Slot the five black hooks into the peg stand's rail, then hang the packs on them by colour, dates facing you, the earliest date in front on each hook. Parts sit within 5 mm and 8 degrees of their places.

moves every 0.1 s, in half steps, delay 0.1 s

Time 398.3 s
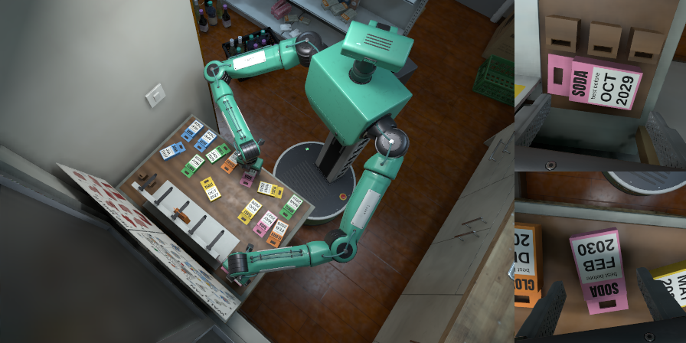C568 R495843387501600500592499460076e461776473 L479839269490599490575501434102e577783292

Re537584512
Re541582507
R504500502e547580504
Re542566501
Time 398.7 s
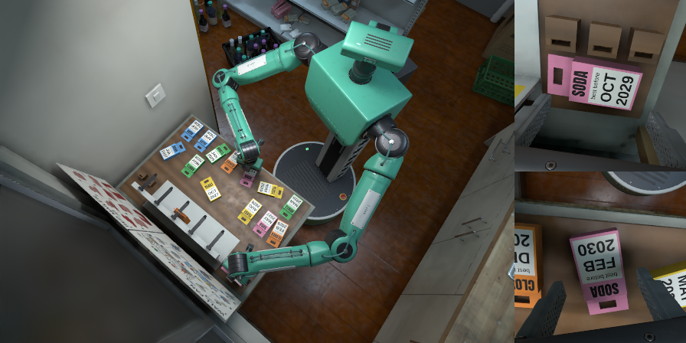C568 R494843387501600500592499460076e468794477 L479839269490599490575501434102e577784292

hold
hold
hold
hold
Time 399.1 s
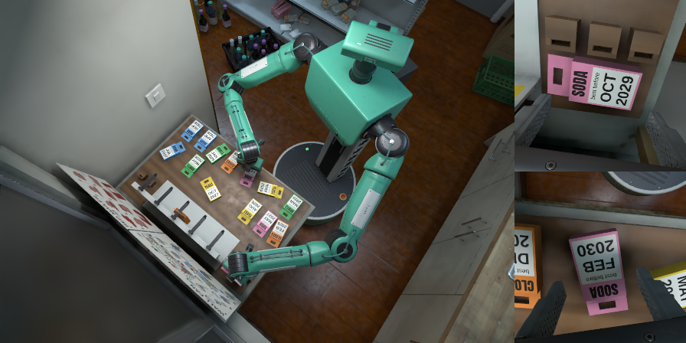C568 R495843387501600500592499460076e473802477 L479839269490599490575501434102e577783292

R501526503 L504528502
R501552503 L504556500
R501556503502500501500 L504560500
R500538500 L502538501
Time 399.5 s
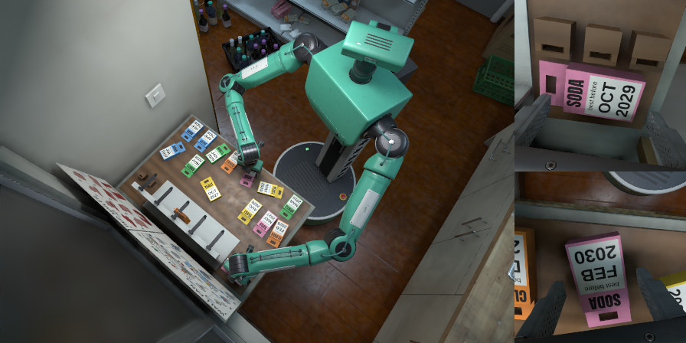C568 R495850388501600500592499460076e474804478 L479847268490599490575501434102e577786293

R502518501 L501518503
hold
R501498503
R501498503499500502476 L503496504500498500479
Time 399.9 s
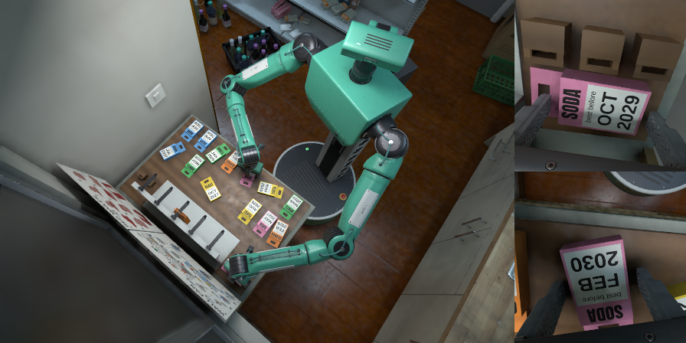C568 R495853387500600501592500460076e476805478 L479850268490599490575501434102e576788294

hold
hold
hold
R500494500497500501500 L502494501500498500500
R490474497487502509500 L502470501500484500500
